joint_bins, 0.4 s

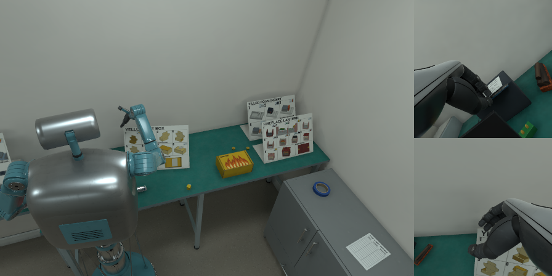R joints 43 12 -16 94 30 -89 54, 571 -122 344, 1 60 -80, 95 -26 -18, 43, tips 15 18 125, 21 76 125, 4 76 126. L joints 6 32 -35 88 -48 -37 89, 504 289 92, 55 9 -83, -82 -12 -55, 1, tips 15 -38 123, 21 -52 125, 4 -54 124. Torso joints 505. Base. Camera -815 -299 1472, 71 -18 -68, -19 -98 6

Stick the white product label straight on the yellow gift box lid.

128 128 128 129 128 128 128 116 128 128 128 128 128 128 128 128 128 134 133 127 137 147 122 113 0 128 128 128 128 129 128 128 128 128 128 128 128 128
